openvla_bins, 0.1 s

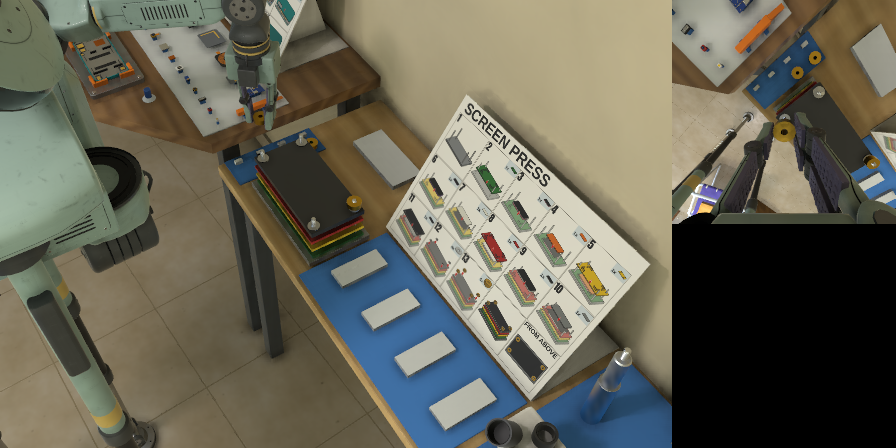R -139 -202 1366, 1 64 77, 99 12 -11, 25. Camera 1099, -1 -64 -77

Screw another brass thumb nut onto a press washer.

128 130 127 128 103 97 31
